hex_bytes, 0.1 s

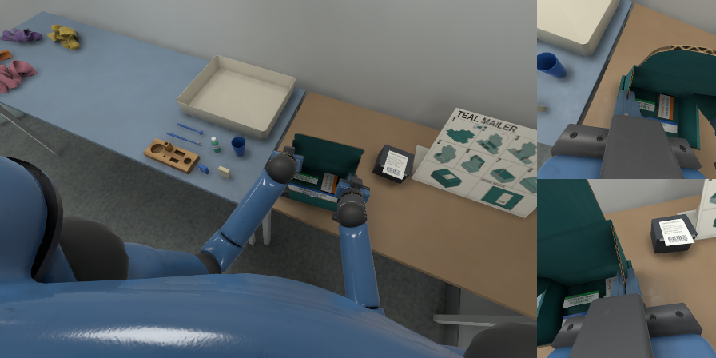R 289 722 405, 30 51 81, 93 1 -36, 6. L 75 688 472, 19 72 67, 97 -2 -25, 2. Base. Camera 1671, 0 87 49, 100 0 0

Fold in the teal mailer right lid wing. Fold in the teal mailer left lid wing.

7B18077F180A8AE80FFFF7AB7F98018018B7802FF4800800800
